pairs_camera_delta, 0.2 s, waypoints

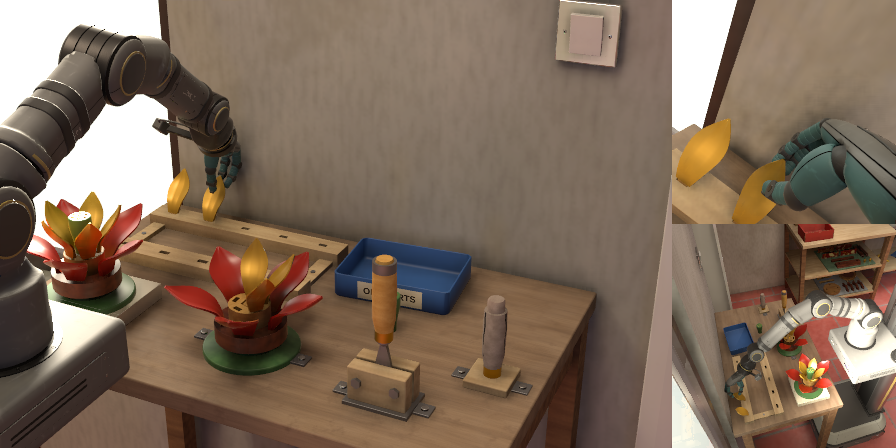R -198 -69 1799, -19 81 55, 45 -43 78, 17, tips 13 24 104, 18 54 105, 3 54 105. Base. Camera 1592, -1 -90 -43

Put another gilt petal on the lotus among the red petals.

position x=-1 y=+0 z=-2 rotation rx=-4.7 ry=-0.9 rz=+2.1 grip=-1 thumb thumb_x=+1 thumb_y=+1 thumb_z=+0 index index_x=+0 index_y=-1 index_z=-1 middle middle_x=+0 middle_y=+0 middle_z=+0 | base forward=+0 left=+1 turn_left=+0.0
